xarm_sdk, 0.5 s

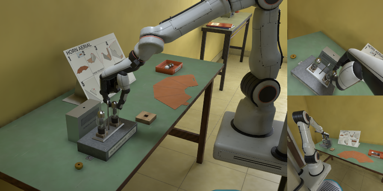R 571 246 147, 0 4 -100, 100 1 0, 10, tips 23 45 177, 22 88 178, 9 64 90, -14 61 79, -31 59 72. Camera 99 1145 667, 33 -84 -43, -93 -37 2
arm.set_servo_cartesian([571.2, 246.2, 146.6, 180.0, -2.1, 90.7])
arm.set_gripper_position(60)
arm.move_thumb(23.0, 44.7, 176.6)
arm.move_index(22.2, 87.8, 177.9)
arm.move_middle(9.3, 63.5, 89.6)
arm.move_ring(-14.3, 61.0, 79.3)
arm.move_little(-31.1, 59.2, 72.1)

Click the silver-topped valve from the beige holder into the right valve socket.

arm.set_servo_cartesian([571.0, 247.1, 160.2, 180.0, -2.2, 90.7])
arm.set_gripper_position(156)
arm.move_thumb(21.8, 32.5, 176.6)
arm.move_index(21.2, 101.2, 178.0)
arm.move_middle(9.3, 62.5, 96.6)
arm.move_ring(-14.3, 60.0, 81.3)
arm.move_little(-31.1, 58.2, 74.1)
